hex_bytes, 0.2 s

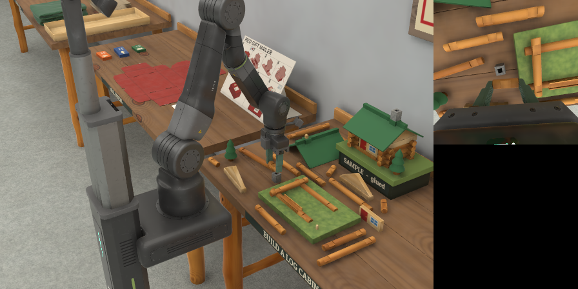R 153 954 1497, 0 100 0, 42 0 -91, 53. Base. Camera 1036, -2 50 87, 100 4 0

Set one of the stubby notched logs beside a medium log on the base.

6F3A4B8057FE8027629C5800800800
